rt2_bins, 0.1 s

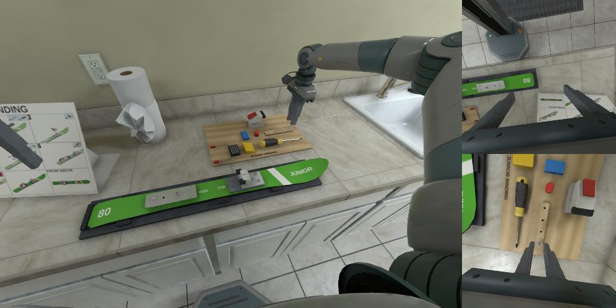R 697 -438 73, 0 0 -100, 100 1 0, 25. L 439 373 274, 0 0 -100, 0 100 0, 128. Base. Head -14 46. Camera 134 -19 524, 67 -16 -72, -23 -97 0

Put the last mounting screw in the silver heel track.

0 128 128 128 128 128 128 206 128 128 128 128 128 128 0 128 128 128 128 128
